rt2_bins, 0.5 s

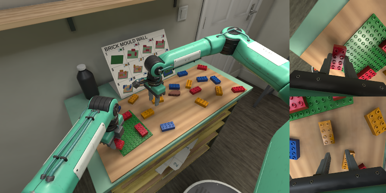R 611 -88 64, 1 0 -100, 97 -23 0, 38. L 584 190 63, 0 1 -100, 35 -94 -1, 30. Camera 287 315 600, 50 -52 -70, -74 -67 -4

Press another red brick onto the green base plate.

0 92 41 126 128 128 120 166 160 102 128 129 129 59 210
